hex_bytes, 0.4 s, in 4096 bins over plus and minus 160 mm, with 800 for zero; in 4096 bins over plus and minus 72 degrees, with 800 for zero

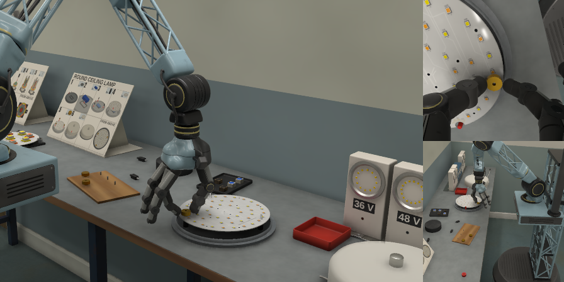R -49 506 1218, 1 100 0, -93 1 -37, 21, tips 0 -21 176, 30 95 176, 0 23 177, -30 94 176. Camera 570, 1 27 96, 100 -2 0

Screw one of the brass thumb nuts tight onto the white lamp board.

80B8007E080E7FF448D128007BD7FD8008337E78008328018008327E7
